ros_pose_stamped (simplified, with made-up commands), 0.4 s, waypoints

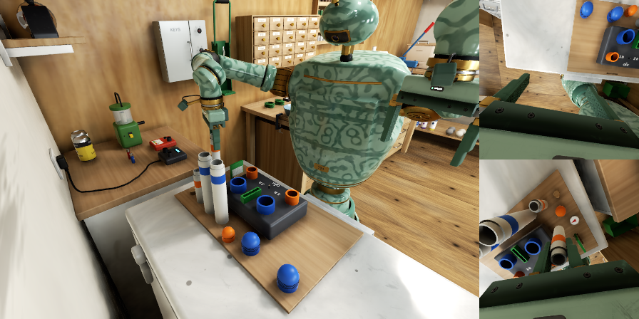R 489 -225 192, 1 0 -100, -49 -87 0, 27. L 423 278 311, 9 -3 -100, -27 -96 1, 110. Camera 940 298 516, -64 -59 -49, -67 74 -4
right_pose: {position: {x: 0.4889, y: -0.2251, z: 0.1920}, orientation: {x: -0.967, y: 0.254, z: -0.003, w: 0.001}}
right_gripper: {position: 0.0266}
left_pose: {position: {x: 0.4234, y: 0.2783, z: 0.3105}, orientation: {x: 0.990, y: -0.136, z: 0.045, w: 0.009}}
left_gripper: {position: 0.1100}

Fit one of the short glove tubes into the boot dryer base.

right_pose: {position: {x: 0.4303, y: -0.1475, z: 0.2045}, orientation: {x: -0.996, y: 0.094, z: -0.004, w: -0.001}}
right_gripper: {position: 0.0005}
left_pose: {position: {x: 0.4232, y: 0.2784, z: 0.3106}, orientation: {x: 0.990, y: -0.135, z: 0.045, w: 0.009}}
